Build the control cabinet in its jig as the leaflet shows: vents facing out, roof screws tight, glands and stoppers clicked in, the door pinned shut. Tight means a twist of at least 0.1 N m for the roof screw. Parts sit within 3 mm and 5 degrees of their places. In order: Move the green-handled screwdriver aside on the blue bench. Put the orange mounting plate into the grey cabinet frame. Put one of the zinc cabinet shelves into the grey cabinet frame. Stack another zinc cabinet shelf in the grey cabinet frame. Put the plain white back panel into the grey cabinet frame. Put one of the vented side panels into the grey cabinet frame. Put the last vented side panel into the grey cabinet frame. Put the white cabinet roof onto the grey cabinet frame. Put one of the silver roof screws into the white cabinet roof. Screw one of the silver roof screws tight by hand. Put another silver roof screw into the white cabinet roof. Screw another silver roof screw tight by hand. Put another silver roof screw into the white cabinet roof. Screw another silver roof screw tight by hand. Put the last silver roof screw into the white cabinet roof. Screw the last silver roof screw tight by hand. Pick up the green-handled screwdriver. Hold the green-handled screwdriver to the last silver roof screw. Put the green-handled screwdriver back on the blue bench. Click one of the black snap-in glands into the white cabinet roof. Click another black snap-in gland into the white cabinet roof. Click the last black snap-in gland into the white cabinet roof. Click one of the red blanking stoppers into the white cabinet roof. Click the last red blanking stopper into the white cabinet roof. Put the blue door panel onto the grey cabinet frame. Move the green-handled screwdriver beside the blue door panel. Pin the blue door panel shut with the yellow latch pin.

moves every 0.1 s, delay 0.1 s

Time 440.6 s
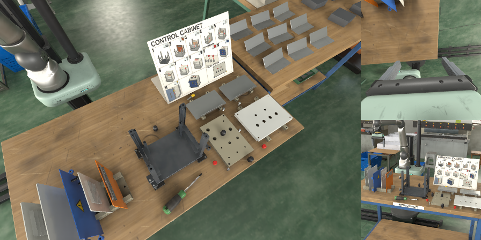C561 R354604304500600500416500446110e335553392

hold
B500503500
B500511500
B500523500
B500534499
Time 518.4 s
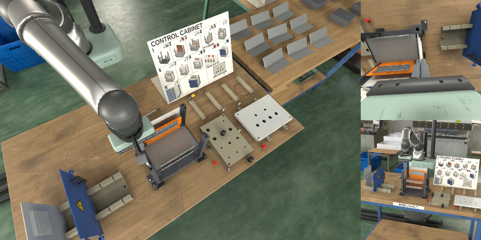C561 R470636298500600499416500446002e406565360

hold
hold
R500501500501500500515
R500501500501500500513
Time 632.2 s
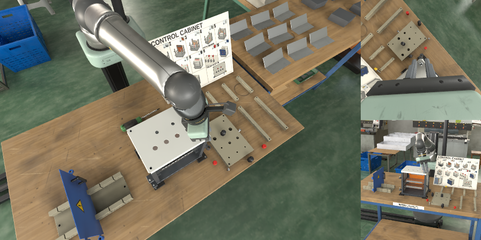C561 R525629308537593500499500400022e441578374

R500501501500495500479
hold
R500500500500500500500
hold
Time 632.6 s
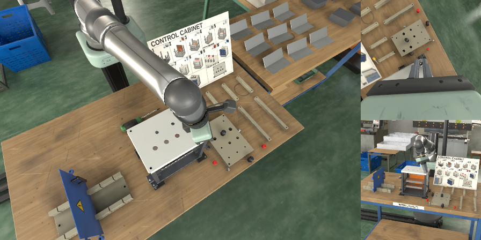C561 R525629308537593506514500401010e444583373

R500500500500502500500
R500500499500509500500
R500500499500518500500
R500500499500523500500
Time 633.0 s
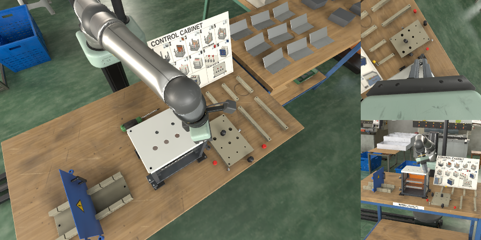C561 R525629308538593500500500400010e441578374

R500500498500526500500
R500500498500529500500
R500500498500531500500
R499500498500532500500
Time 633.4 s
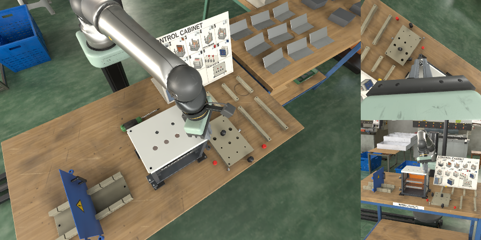C561 R525629307534593484458500409010e440568379

R499500498500533500500
R499500498500534500500
R499500499500535500500
R498500499500535500500
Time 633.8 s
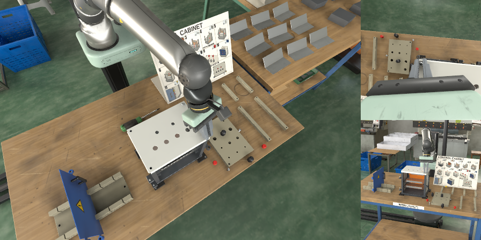C561 R524629307524593471422500437010e444563385

R498500499500534500500
R498500499500532500500e519512505
R498500499500531500500
R498500500500529500500
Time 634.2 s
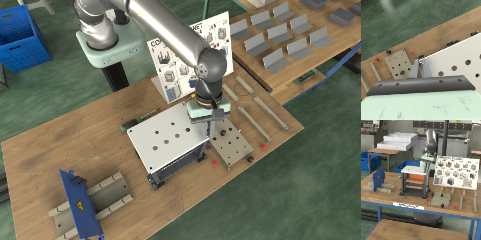C561 R523629306504593463401500489010e456568391

R498500500500527500500
R498500500500525500500
R498500500500521500500
R499500500500512500500
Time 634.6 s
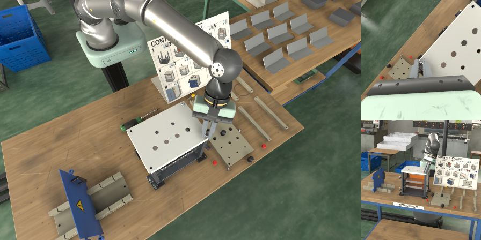C561 R523629306491593463403500523010e462576391

R499500500500504500500
hold
hold
R500500500500500500515
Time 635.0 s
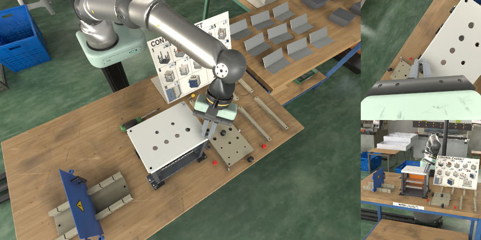C561 R523629306489593464405500530010e464581390

R500500500500500500507
hold
hold
R500500500500493500505
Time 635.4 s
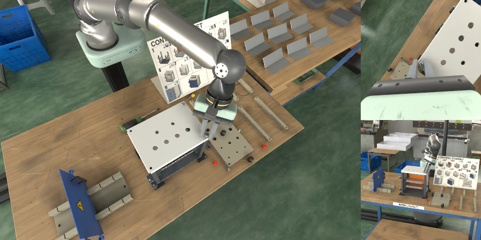C561 R523629306488593464405500531017e464581390

R501500499500480500500
R501499500500470500500
R502499500501466500500
R502499500501463500500
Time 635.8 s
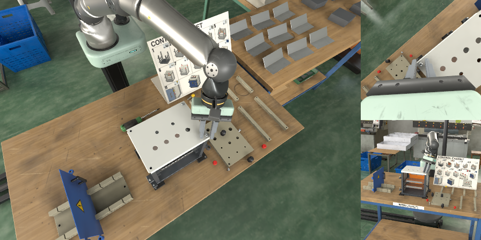C561 R523629306500593462400500498022e459571391

R502499500500460499500
R502499501500458499500
R502499502500456500500
R502501502500456500500
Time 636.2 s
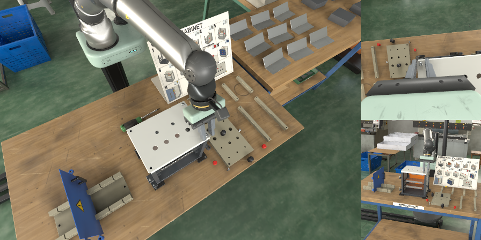C561 R524629307522593470420500440022e447563387

R501501502500457500500
R501500501500459500500
R501501501500461500500
R501501502500464500500
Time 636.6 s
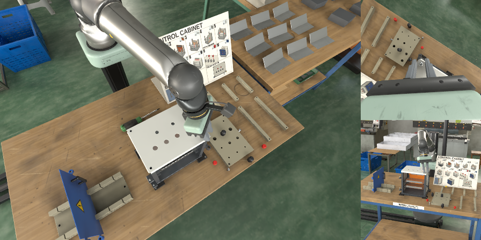C561 R525629307536593492479500402022e440572377

R501501502500467500500
R500501502500476500500
R500502501501489500500
R500500500500497500479
